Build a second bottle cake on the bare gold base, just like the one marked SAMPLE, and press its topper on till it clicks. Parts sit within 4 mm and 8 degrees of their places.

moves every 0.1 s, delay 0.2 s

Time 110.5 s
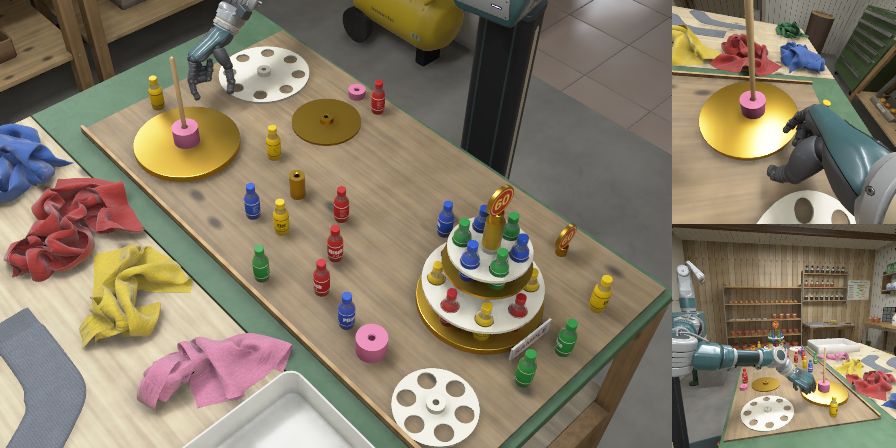C548 R433782609513591460404500471034t515513625i515580626m506544574r490540566l479539559e477717712

R533491546t500501500i500498500m500500501r500501500l500500501e539484542
R533492545500499500500t500499500i500499500m500500501r500500501l500500501
R532497543t501500500r500500501
R526506535t500501500
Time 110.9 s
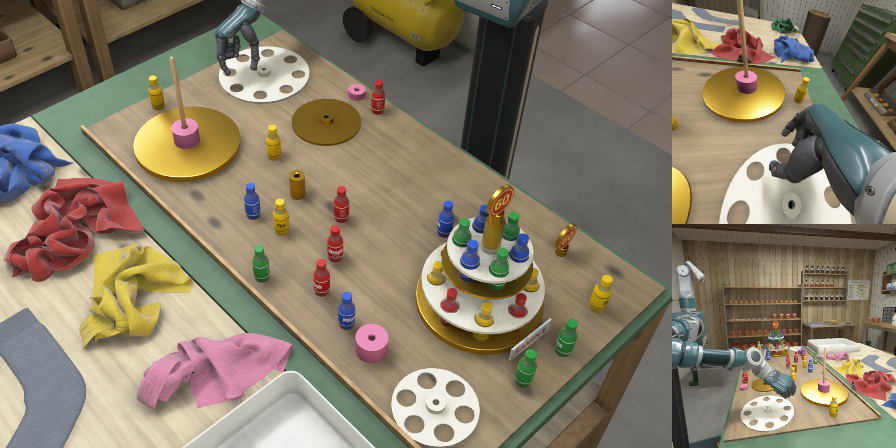C548 R446779629512591460404500471030t515515624i515577625m506544574r490540566l479539560e492710729

R519514525
R511516514
R505513505
R502508500
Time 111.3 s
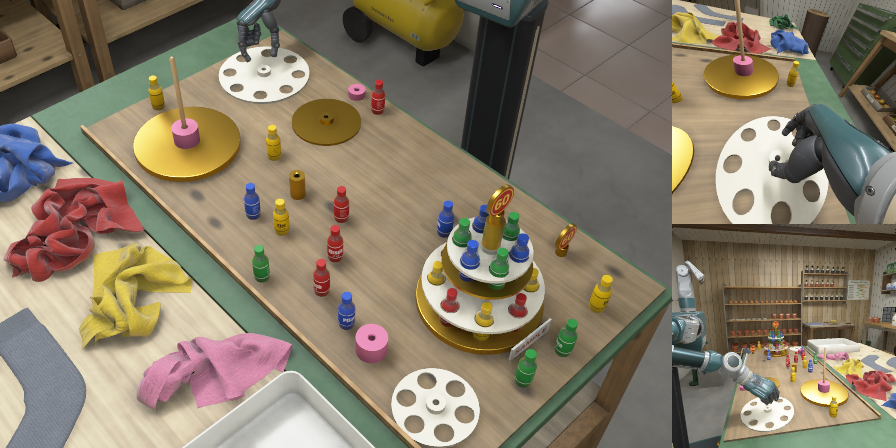C548 R454783640513591460405500470030t515516624i515577625m506544574r490540566l479539560e502706736

hold
hold
hold
hold
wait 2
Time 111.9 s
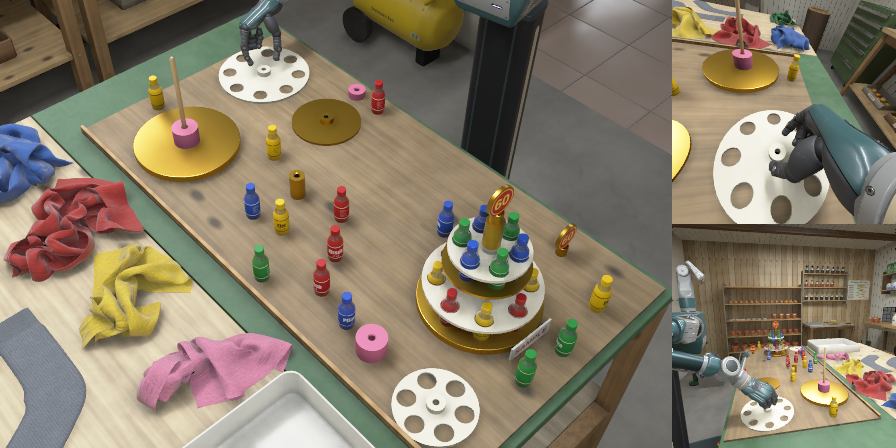C548 R455785641513591460405501470030t515516624i515577625m506544574r490540566l479539560e502706736

hold
hold
R500500499
hold
R500500499
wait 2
R501502499
R501505499
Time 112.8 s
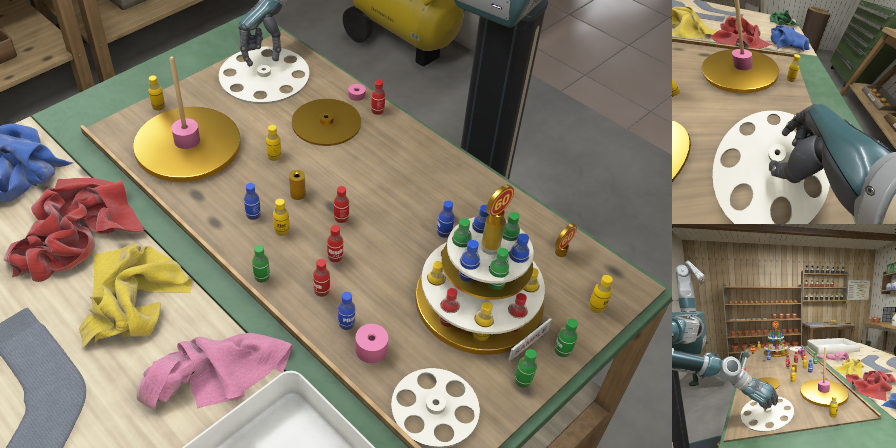C548 R454785640513591460405501470030t515516624i515577625m506544574r490540566l479539560e502706736

R501508499
R501511500t500503500i500497500
R501511499t500505500i500495500
R501509499t500505500i500495500
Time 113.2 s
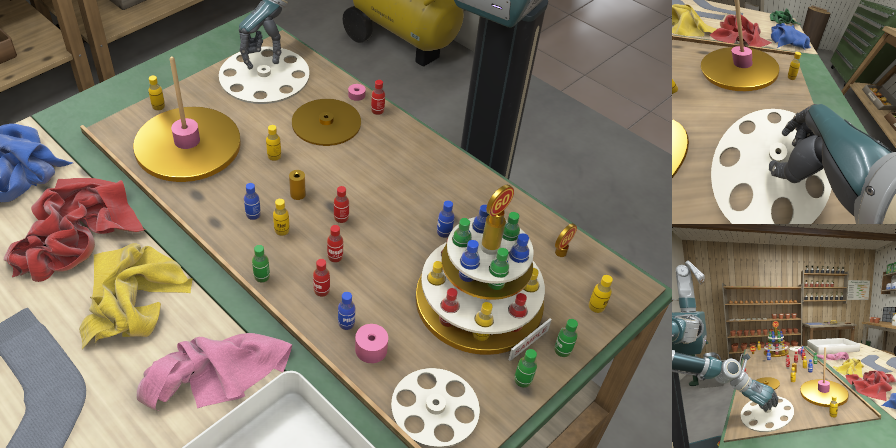C548 R454788640513591460405500470030t515516624i515577625m506544574r490540566l479539560e501707735

R501506499t500504500i500495500
R501504500t500504500i500495500
Rt500504500i500495500
R501501500t500504500i500495500
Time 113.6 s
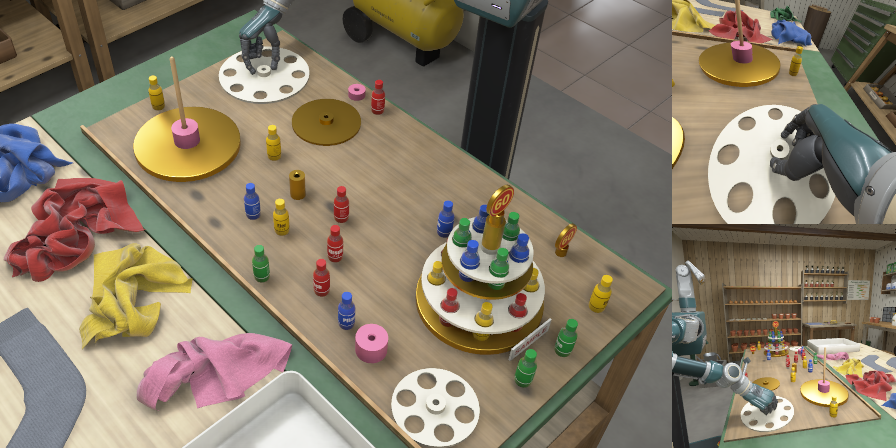C548 R454791640513591460405501470020t515522624i515570626m506544574r490540566l479539560e499709734

Rt500505500i500495500
Rt499500500i500494500
Rt500504499i500495499r500500499l500500499
Rt500511497i501489496m500500497r500500497l500500498
R501499500t501518495i502484494l501500497
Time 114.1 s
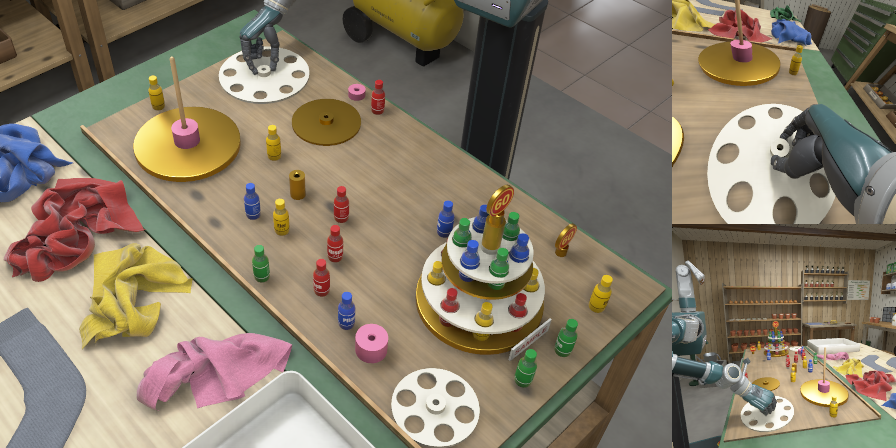C548 R454792640513591460405500470016t515524625i515566626m506544574r490540566l478539560e499709734

R501494498t501518495m500500497r500500497
R499488496t501516496i502486496m500500497r500500497l501501497
R496477491t501510498i502491498m500500497r500500497
R492466485t501508498i501493498m500500497r500500497l500500498e498498498
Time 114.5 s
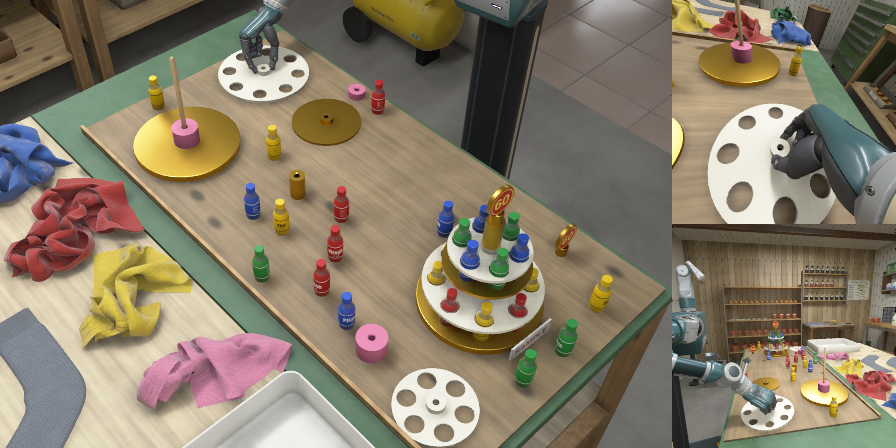C548 R454790640513591460405501470014t515526624i515565625m506544571r490540562l479539556e499708734

R489458479t501510498i501490498m500500497r500500497l500500498e495499497
R486454476500500501500t501512498i501488497m500500497l500501498
R486453475t501513497i502487496m500500497r500501498l500501498
R486452474t501515496i502485495m500500497r500501498l500501498
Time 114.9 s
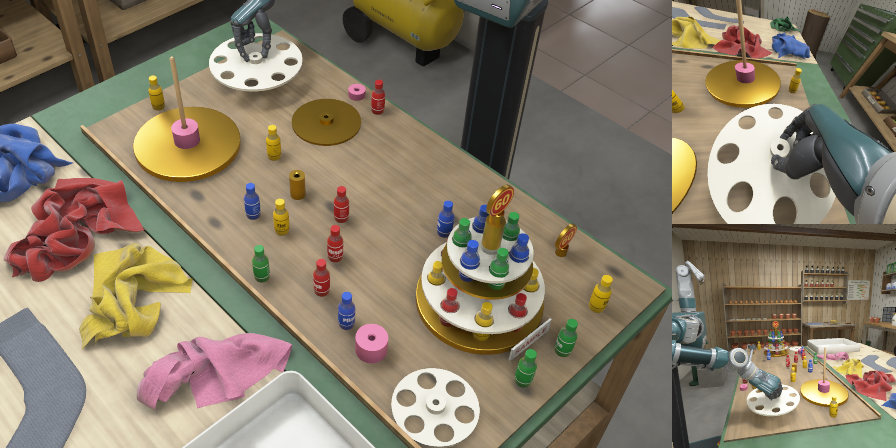C548 R449774632513591460405500470014t515526624i515565626m507544567r490540559l479540553e497708733

R485452474t502517496i503484495m500500497
R484452473t502518495i503483495m500501498r499501499l500501499
R484453473
R485453473r500501499
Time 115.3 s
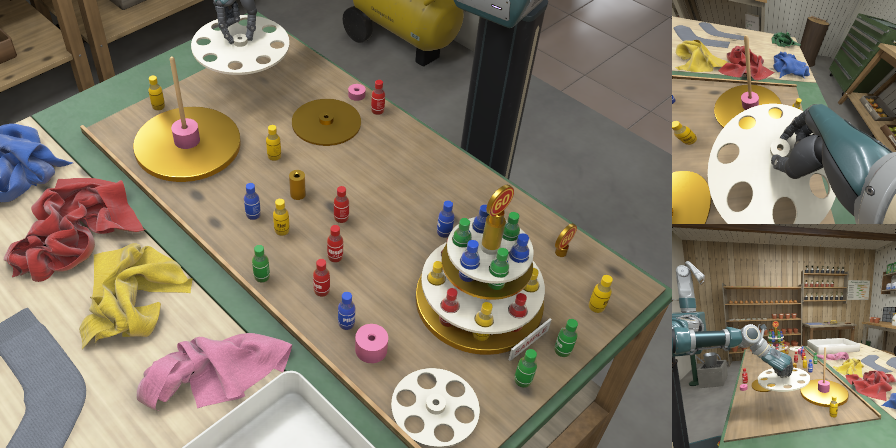C548 R442754621512591460405500470014t515526624i515565625m507545563r490541557l478541551e489710726

R485454473499501500500
R484455471
R481460467
R479466463
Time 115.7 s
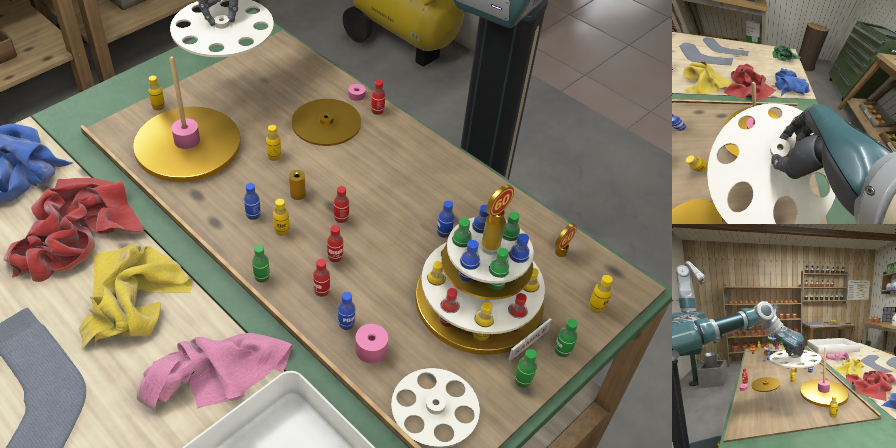C548 R435735609513591459404500471014t515526624i515565626m507545563r490542556l478542551e477714713

R476476459
R474484456
R474492455
R476499458
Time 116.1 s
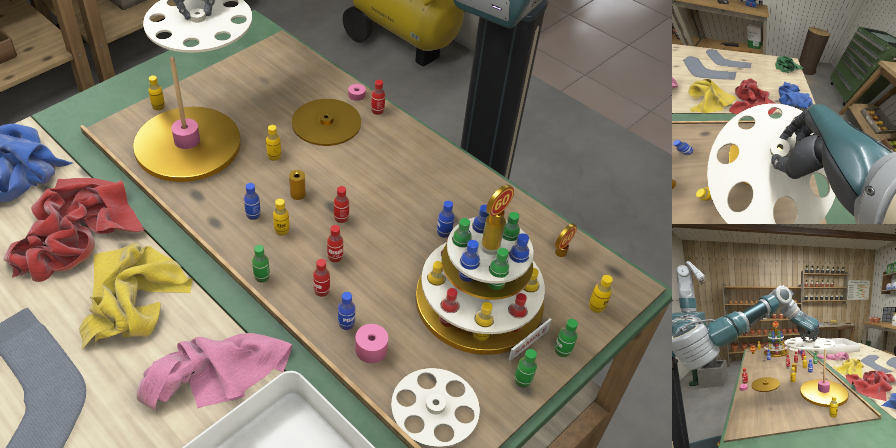C548 R425724592513591460404501471014t515526624i515565626m507545563r490542556l478542551e467715691

R482509468
R488516479
R494517490e499496498
R498513497
